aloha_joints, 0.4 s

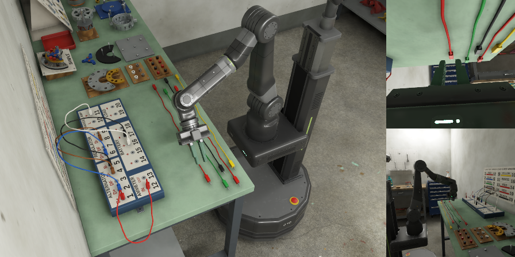R joints -12 19 91 49 67 83, 461 197 52, 1 71 -71, -100 1 0, 19. Torso joints 275. Base. Camera 826 958 1146, -27 -62 -74, -91 42 -1
[-0.205, 0.336, 1.589, 0.850, 1.172, 1.453, 0.17, 0.275, 0.000, 0.000, 0.000]

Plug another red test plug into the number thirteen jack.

[-0.303, 0.389, 1.592, 0.877, 1.078, 1.462, 0.17, 0.275, 0.000, 0.000, 0.000]
